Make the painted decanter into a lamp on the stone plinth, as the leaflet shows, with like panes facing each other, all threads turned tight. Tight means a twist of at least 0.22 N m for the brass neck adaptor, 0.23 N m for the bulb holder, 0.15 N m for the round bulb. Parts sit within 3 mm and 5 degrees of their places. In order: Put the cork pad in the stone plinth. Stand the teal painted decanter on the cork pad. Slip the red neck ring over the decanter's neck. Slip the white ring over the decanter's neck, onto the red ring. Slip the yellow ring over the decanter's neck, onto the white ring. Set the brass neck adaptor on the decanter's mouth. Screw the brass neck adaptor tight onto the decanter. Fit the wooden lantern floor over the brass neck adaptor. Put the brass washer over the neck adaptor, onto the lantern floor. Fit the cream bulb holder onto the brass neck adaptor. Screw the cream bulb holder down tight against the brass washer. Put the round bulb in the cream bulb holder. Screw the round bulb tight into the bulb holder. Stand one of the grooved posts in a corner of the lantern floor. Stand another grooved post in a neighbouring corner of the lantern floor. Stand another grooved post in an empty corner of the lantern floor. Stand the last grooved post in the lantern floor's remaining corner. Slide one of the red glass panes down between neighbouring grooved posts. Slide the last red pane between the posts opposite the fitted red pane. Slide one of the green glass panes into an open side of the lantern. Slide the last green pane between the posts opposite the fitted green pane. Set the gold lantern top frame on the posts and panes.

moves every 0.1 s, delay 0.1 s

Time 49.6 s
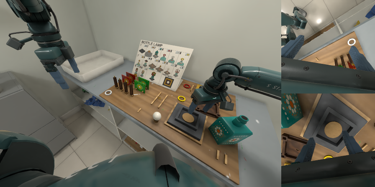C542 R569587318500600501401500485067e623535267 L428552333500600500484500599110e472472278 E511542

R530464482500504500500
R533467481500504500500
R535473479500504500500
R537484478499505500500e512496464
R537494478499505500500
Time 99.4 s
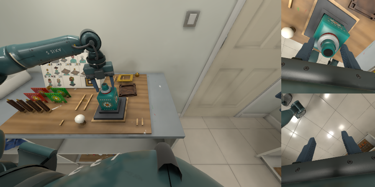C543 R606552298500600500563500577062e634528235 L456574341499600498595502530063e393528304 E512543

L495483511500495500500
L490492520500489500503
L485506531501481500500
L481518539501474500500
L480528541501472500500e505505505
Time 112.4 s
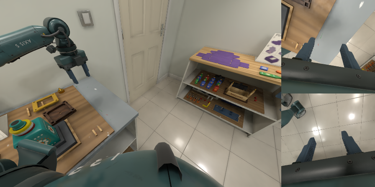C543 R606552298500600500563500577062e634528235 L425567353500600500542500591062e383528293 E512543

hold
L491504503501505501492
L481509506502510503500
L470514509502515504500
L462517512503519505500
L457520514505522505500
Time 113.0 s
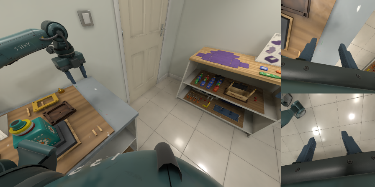C543 R606552298500600500563500577062e634528235 L418570355496600502554500584054e381530291 E512543

L456520515506523505500
L455521515506524505500
L456520516506524505500
L457520516507524505500
L457520515507524504500
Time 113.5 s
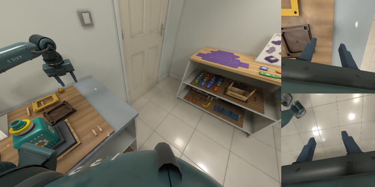C543 R606552298500600500563500577062e634528235 L394581363491599514584500554054e377534284 E512543

L457520515507523503500
L458520516508523502500
L458520516508524501500
L458520515508524501500
L461519515508522500500
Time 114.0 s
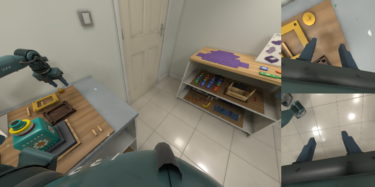C543 R606552298500600500563500577062e634528235 L371592371496595530599500513054e374537279 E512543

L465518514507521500500
L473513511506516499500
L482509508504511499500e508501516
L491504504503506500500e505501508
Le500499502
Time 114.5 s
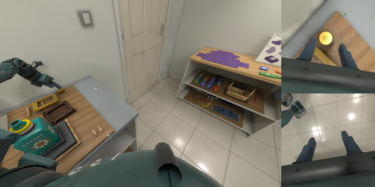C543 R606552298500600500563500577062e634528235 L355600377508592539598499480054e378539286 E512543

hold
hold
hold
L501511504
L501522508
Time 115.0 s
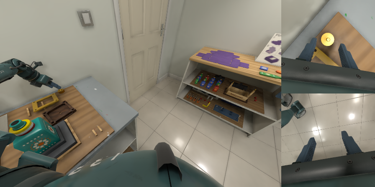C543 R606552298500600500563500577062e634528235 L354600377509591540598500478054e378539287 E512543

L502526510499500500500
L502522509
L502513506
L500507503
hold
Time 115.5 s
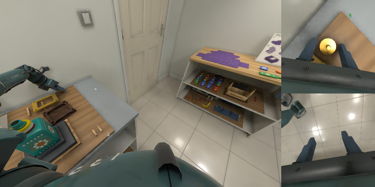C543 R606552298500600500563500577062e634528235 L355611381509592539598500479054e384544294 E512543

hold
hold
L500500500500500500460
L500500500500500500460
L500500500500500500460
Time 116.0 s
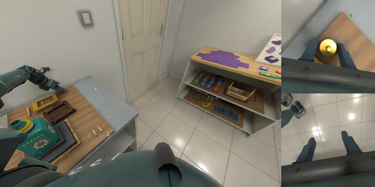C543 R606552298500600500563500577062e634528235 L355611382509591539598500479044e384545295 E512543

L500500500500500500460
hold
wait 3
L508495498
L518490495
L528483491
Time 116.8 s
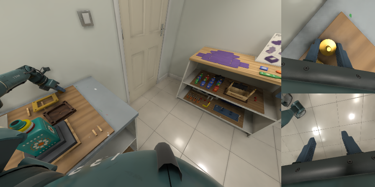C543 R606552298500600500563500577062e634528234 L356611381509592539598500479037e383544293 E512543

L535478489
L540476488
L542476487
L542476487
L542476488
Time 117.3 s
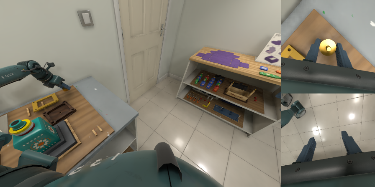C543 R606552298500600500563500577062e634528235 L374600376508591540598500479037e375538280 E512543

L542477488
L543476488
L540478488
L537479489
L528484491
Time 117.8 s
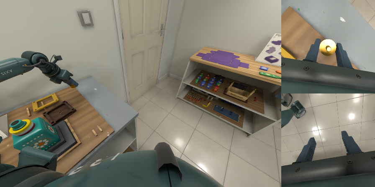C543 R606552298500600500563500577062e634528235 L397588369508591540598500479037e373537275 E512543

L519489494
L510495498
hold
L500500500
hold
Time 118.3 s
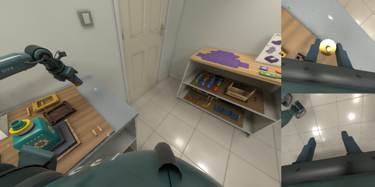C543 R606552298500600500563500577062e634528235 L406583367509591539598500479037e373536275 E512543

B500500501
B499501507
B496504519
B493507533
B491509545
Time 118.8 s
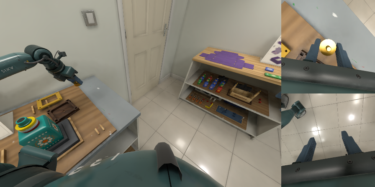C543 R606552298500600500563500577062e634528233 L405583366509592539598500479037e373536277 E512543

B489511555
B487512564
B485513572
B484514576
B484515576
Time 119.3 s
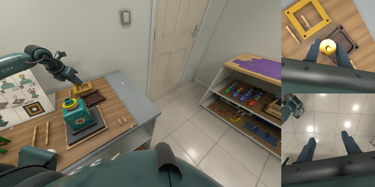C543 R606552298500600500563500577062e635528231 L405583366509591539598500479037e375536279 E512543

B485515575
B486513571
B487512565
B488511557
B491509545
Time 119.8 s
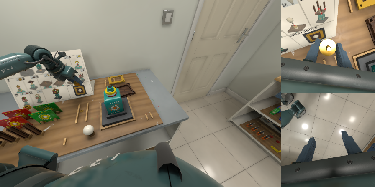C543 R606552298500600500563500577062e635528232 L406583366509591540598500479037e375536278 E512543

B494506533
B496504520
hold
hold
hold
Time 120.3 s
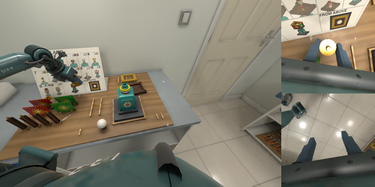C543 R606552298500600500563500577062e634528235 L406583366509591540598500479037e373536275 E512543

hold
hold
L509496497500495500500
L521492493500490500500
L534487489500485500500
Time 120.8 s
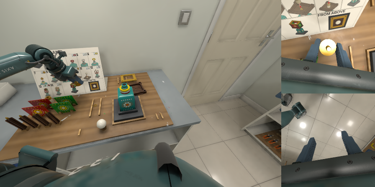C543 R606552298500600500563500577062e634528235 L408582366507591540599500484037e373536275 E512543

L541485487500481500500
L545484485500479500500
L546483485499478500500
L547482484499477500500
L547482484500477500500e528485539
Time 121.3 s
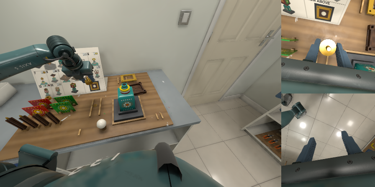C543 R606552298500600500563500577062e634528235 L431573358492591540598500520037e378534285 E512543

L547483484500477500500
L547483484500477500500
L547483483499477499500
L548483483499477499500e546472532
L548484483500478500500e549460524
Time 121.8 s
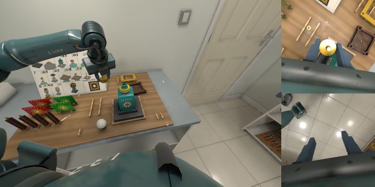C543 R606552298500600500563500577062e634528235 L456564349477591533581500558037e396526306 E512543

L547484483500478500500e551457517
L542489485500479500500e547462510
L534495488500483500500e540468504
L522504492500489499500e527479500
L511510496500495499500e513493501
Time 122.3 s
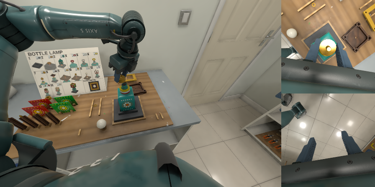C543 R606552298500600500563500577062e634528235 L478558342465591523556500583037e421506314 E512543

L504508498e504500501
hold
hold
hold
L500500501
L499502501
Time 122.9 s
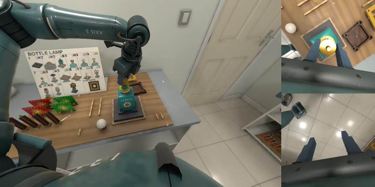C543 R606552298500600500563500577062e634528235 L479561341466591522554500584037e425504315 E512543

L498504502
L498504501
L499504500
L500505500
L500505500
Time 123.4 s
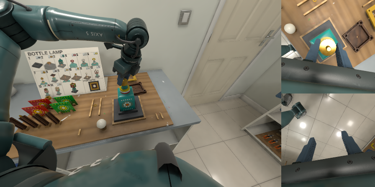C543 R606552298500600500563500577062e634528235 L479563341466591522554500584037e424505315 E512543

L500505500
L500504500
L500503500
hold
hold
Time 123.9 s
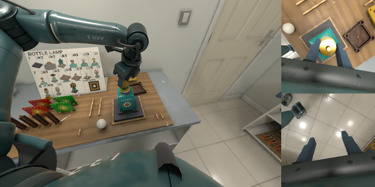C543 R606552298500600500563500577062e634528235 L479565342466591522554500584037e424506315 E512543

hold
L500500500499500500514
hold
hold
hold
L501501500498498497500
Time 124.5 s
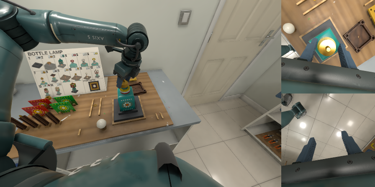C543 R606552298500600500563500577062e634528235 L479565342466591522554500584051e424506315 E512543

L501501499495495491500
L501502499492493485500
L502502498489491480500
L502502498489490480500
L502501499492492484500
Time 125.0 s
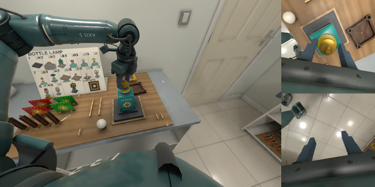C543 R606552298500600500563500577062e634528235 L480566341484598508545500589051e417510314 E512543

L502500500496495489460
L501500500498498495460
L500500500499500499460
L500500500500500500460
hold
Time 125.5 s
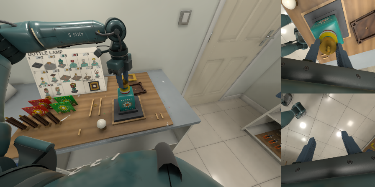C543 R606552298500600500563500577062e634528235 L480566341500600500538500593038e410514313 E512543

hold
hold
hold
L500500500500511500500
L500501500500530500500
L500501500500543500500
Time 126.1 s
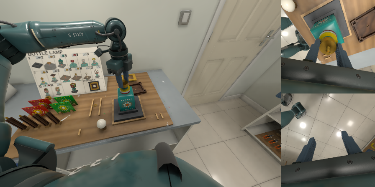C543 R606552298500600500563500577062e634528235 L480566341500600500548500587037e410515313 E512543

L500502500500546500500
L500502500500547500500
L500502500500548500500
L500501500500548500500
L499501500500547500500
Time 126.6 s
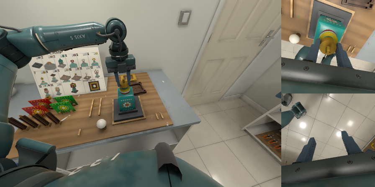C543 R606552298500600500563500577062e634528235 L480566341500600500598500520037e410518314 E512543

L499501500500548499500
L499501500501548499500
L500501500501548500500
L500501500501548500500
L500501500500547500500
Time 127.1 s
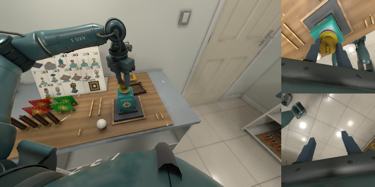C543 R606552298500600500563500577062e634528235 L480566341500600500578500437037e410522315 E512543

L500501500500548500500
L500501500501548500500
L499501500501548500500
L499502501500548500500
L499501501500547500500
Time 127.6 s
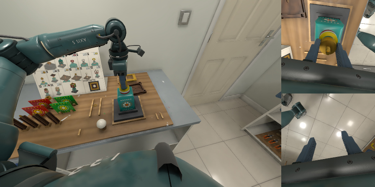C543 R606552298500600500563500577062e634528235 L480566341500600500500500400037e410525316 E512543

L499501501500547500500
L499501501501547500500
L500501501501547500500
L500501501501548500500
L500501501501548500500
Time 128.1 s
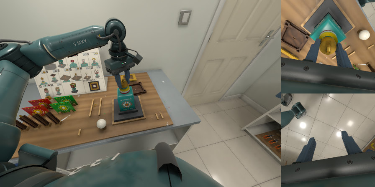C543 R606552298500600500563500577062e634528235 L480566341500600500424500435037e410527316 E512543

L500501501501548500500
L500501500501547500500
L500501500501548500500
L500501501500548500500
L500501501500548500500
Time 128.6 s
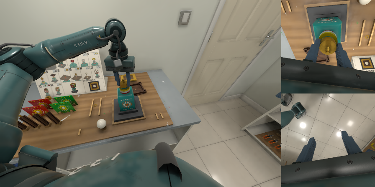C543 R606552298500600500563500577062e634528235 L480567341500600500402500518037e411530317 E512543

L500501501500548500500
L500501500501547500500
L500501500501535500500
L500501500500517500500
hold
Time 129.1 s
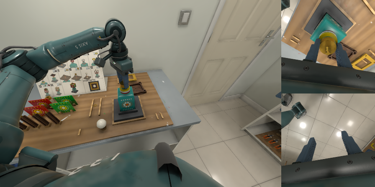C543 R606552298500600500563500577062e634528235 L480567341500600500440500580037e411532317 E512543

L500501501500500500500
hold
hold
L500501500500500500511
hold
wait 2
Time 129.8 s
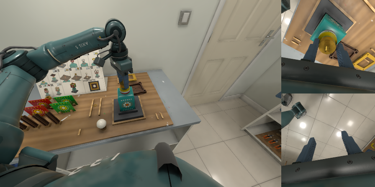C543 R606552298500600500563500577062e634528235 L480567341500600500441501581047e411532317 E512543

L500499500500491500500
L500499500500470500500e499493499
L500500500500452501500e497484497
L500500500500445501500
L500500500499443500500
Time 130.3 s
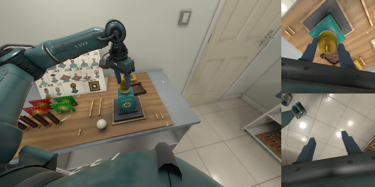C543 R606552298500600500563500577062e634528235 L480567341500600500415500553048e411529317 E512543

L500500500499443499500
L500500500500444500500e497495498
L500500500500444501500
L500500500499444500500
L500500500499444500500
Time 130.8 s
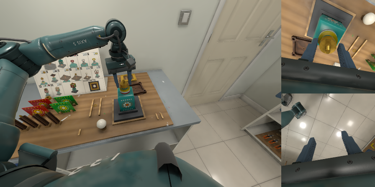C543 R606552298500600500563500577062e634528235 L480567341500600500412500453048e410526316 E512543

L500500500500444500500
L500500500500444500500e499493498
L500500500500444500500
L500500500499444500500
L500500500499444500500
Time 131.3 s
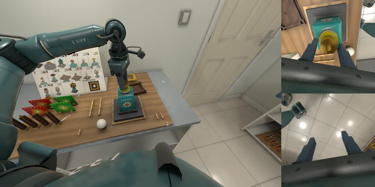C543 R606552298500600500563500577062e634528235 L480567341500600500496500400048e410524315 E512543

L500500500499443500500
L500500500500443501500e500494499
L500500500500444501500
L500499500500453500500
L500500500499473500500
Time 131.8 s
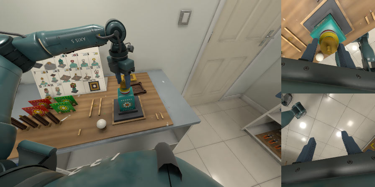C543 R606552298500600500563500577062e634528235 L480567341500600500584500445048e410522315 E512543

hold
L500500500500499500500
L500500500500500500460
L500500500500500500460
L500500500500501500460
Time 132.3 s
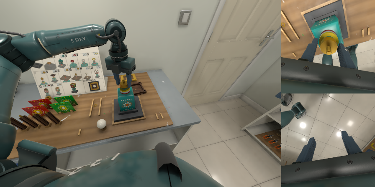C543 R606552298500600500563500577062e634528235 L480567341500600500594499467046e410521315 E512543

L500500500500501500490
L500500500500508500490
L500501500501527500490e500500500
L500501500501543499500
L500501500500550499500
